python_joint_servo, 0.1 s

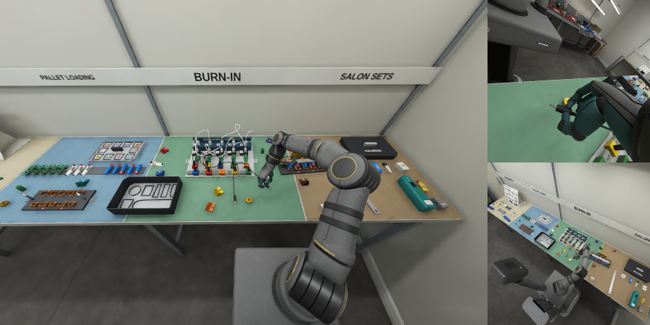R joints 34 53 50 86 -9 80 -108, 432 60 82, -13 -11 -99, -57 82 -1, 1, tips 14 28 90, 16 47 92, 6 36 54. Torso joints 548. Base. Head 0 48. Camera 18 158 699, 67 0 -74, 0 -100 0
arm.servo_j([0.595, 0.922, 0.869, 1.496, -0.152, 1.396, -1.879])
arm.gripper.move(0.001)
arm.move_thumb(0.014, 0.028, 0.090)
arm.move_index(0.016, 0.047, 0.092)
arm.move_middle(0.006, 0.036, 0.054)
torso.move(0.548)
base.move(0.000, 0.000, 0.000)
head.move(0.000, 0.839)

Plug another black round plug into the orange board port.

arm.servo_j([0.635, 0.877, 0.947, 1.455, -0.097, 1.346, -1.928])
arm.gripper.move(0.000)
arm.move_thumb(0.017, 0.042, 0.083)
arm.move_index(0.019, 0.033, 0.084)
arm.move_middle(0.006, 0.037, 0.053)
